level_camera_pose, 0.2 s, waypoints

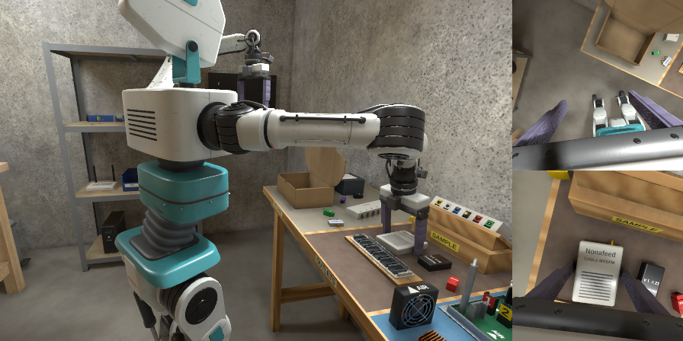R 450 405 708, 17 98 6, 34 0 -94, 103. L -13 33 1091, 0 100 0, 72 0 -70, 128. Base. Camera 422, 0 26 97, 100 -2 0
R612601427517598506534500406103 L497508523500600500572500430128 B500500500

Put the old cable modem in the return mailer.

R613601427517598506534500406075
